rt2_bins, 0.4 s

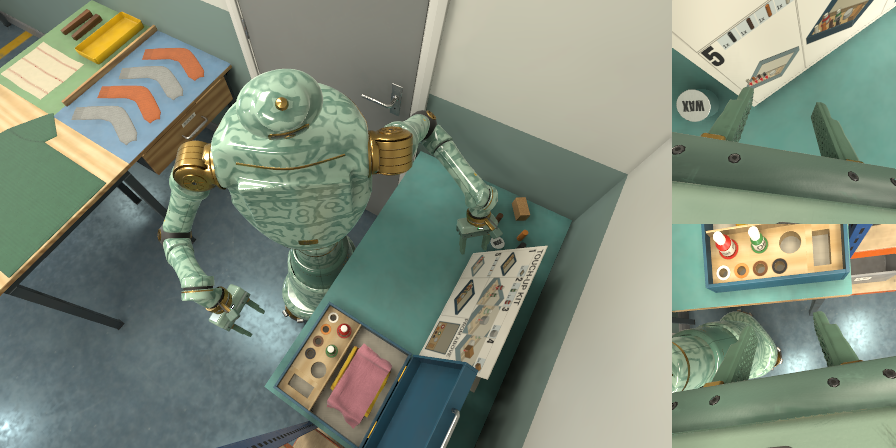R 364 -167 219, 26 46 -85, 88 -48 0, 60. L 153 527 123, 40 5 -92, 12 -99 -1, 62. Base. Camera 598 119 1288, -44 -3 -90, 6 100 -6

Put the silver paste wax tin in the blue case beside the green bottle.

0 128 128 128 128 128 128 115 94 190 129 127 132 157 110 128 128 128
